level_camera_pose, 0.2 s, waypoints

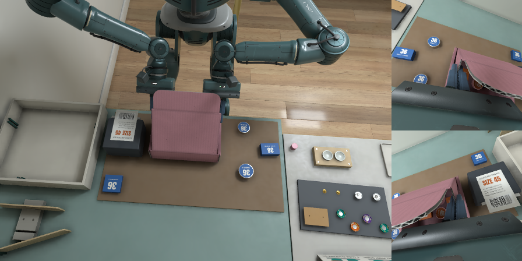R -117 790 427, -6 71 -70, -99 4 13, 2. L 86 785 414, -4 71 -71, -100 -4 2, 2. Base. Camera 926, 1 90 43, 100 -2 0
R471697357494571430401504513002 L521696353496571429400496502002 B500500500

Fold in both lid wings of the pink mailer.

R471697357494573432401503512000 L521696354496570429400497504026
